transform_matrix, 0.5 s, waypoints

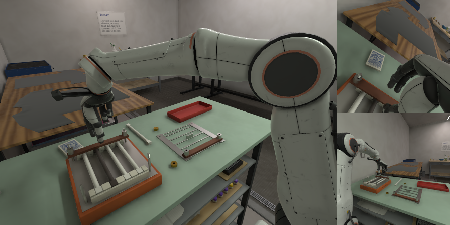R 665 245 125, -2 0 -100, 100 -2 -2, 39, tips 22 36 177, 34 96 178, 9 97 178, -14 57 93, -30 56 85. Base. Camera 57 355 468, 73 -53 -42, -60 -80 -2
matrix: 0.017 1.000 -0.025 0.665 1.000 -0.017 -0.003 0.245 -0.003 -0.025 -1.000 0.125; gripper: 0.039; thumb: 0.022 0.036 0.177; index: 0.034 0.096 0.178; middle: 0.009 0.097 0.178; ring: -0.014 0.057 0.093; little: -0.030 0.056 0.085
base: 0.000 0.000 0.000

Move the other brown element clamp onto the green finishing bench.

matrix: 0.017 1.000 -0.025 0.664 1.000 -0.017 -0.003 0.244 -0.004 -0.025 -1.000 0.090; index: 0.034 0.097 0.178; little: -0.030 0.055 0.084
